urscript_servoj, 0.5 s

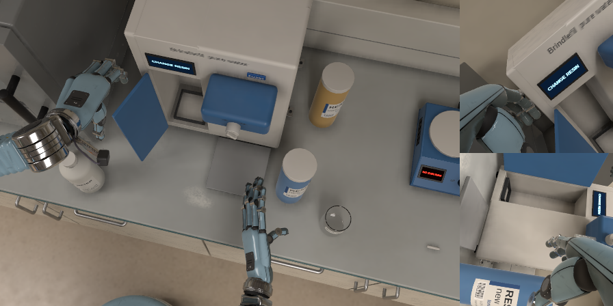R joints -23 67 29 132 30 -32 -17, 483 -418 192, 60 -66 -46, 78 60 17, 108, tips 16 66 127, 28 200 94, 5 203 109, -18 198 98, -43 176 76. L joints 114 39 -54 79 65 -98 60, 599 -17 429, 0 0 -100, -100 0 0, 108, tips 16 -23 126, 25 -155 127, 6 -155 127, -11 -156 122, -28 -156 103. Torso joints 388. Camera 265 -370 1337, 30 9 -95, 23 -97 -2
servoj([-0.4090, 1.1683, 0.5018, 2.2983, 0.5250, -0.5512, -0.2989]) # right
rq_move(0) # right
set_thumb([0.016, 0.066, 0.127]) # right
set_index([0.028, 0.200, 0.094]) # right
set_middle([0.005, 0.203, 0.109]) # right
set_ring([-0.018, 0.198, 0.098]) # right
set_little([-0.043, 0.176, 0.076]) # right
servoj([1.9965, 0.6810, -0.9487, 1.3836, 1.1281, -1.7092, 1.0394]) # left
rq_move(0) # left
set_thumb([0.016, -0.023, 0.126]) # left
set_index([0.025, -0.155, 0.127]) # left
set_middle([0.006, -0.155, 0.127]) # left
set_ring([-0.011, -0.156, 0.122]) # left
set_little([-0.028, -0.156, 0.103]) # left
set_torso([0.388])

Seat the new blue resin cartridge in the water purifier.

servoj([-0.4124, 1.1286, 0.3447, 2.0882, 0.3135, -0.1290, -0.5288]) # right
set_thumb([0.016, 0.067, 0.127]) # right
